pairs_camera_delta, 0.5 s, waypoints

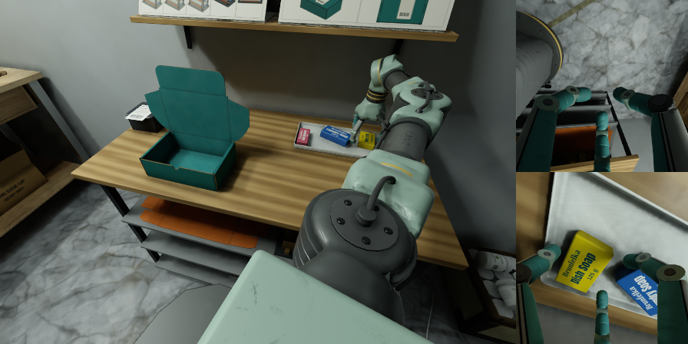R 385 -136 822, 3 67 74, -93 -26 27, 81, tips 0 -67 147, 35 20 146, -34 20 147. L -476 308 183, -15 66 74, -93 15 -33, 34, tips 0 25 146, 21 -13 147, -21 -12 146. Base. Head -60 43. Camera 501, 0 -73 -68

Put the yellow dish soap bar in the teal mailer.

R: position x=+1 y=+10 z=+11 rotation rx=+0.1 ry=+0.2 rz=+0.0 grip=-1 thumb thumb_x=+0 thumb_y=+0 thumb_z=+0 index index_x=+0 index_y=+0 index_z=+0 middle middle_x=+0 middle_y=+0 middle_z=+0 | L: position x=+1 y=+0 z=-1 rotation rx=+0.1 ry=+0.0 rz=+0.0 grip=-1 thumb thumb_x=+0 thumb_y=+0 thumb_z=-1 index index_x=+0 index_y=+0 index_z=+0 middle middle_x=+0 middle_y=+0 middle_z=-1 | base forward=+0 left=+0 turn_left=+0.0
